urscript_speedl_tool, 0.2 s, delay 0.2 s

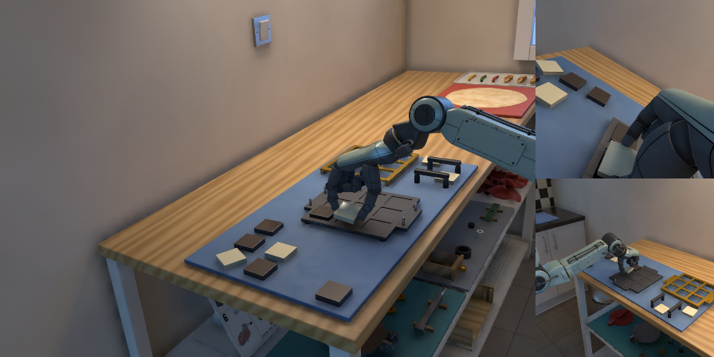R 129 503 989, -21 98 -5, -82 -15 55, 27, tips 20 25 149, 20 87 150, 8 54 78, -13 51 69. Camera 559, -4 39 92, 100 9 0

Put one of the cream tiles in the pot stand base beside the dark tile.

speedl(in_tool([0.001, -0.005, 0.004, 0.00, 0.00, 0.00]), a=5)
rq_move(229)
set_thumb([0.000, 0.000, 0.000])
set_index([0.000, 0.000, 0.000])
set_middle([0.000, 0.000, 0.000])
set_ring([0.000, 0.000, 0.000])
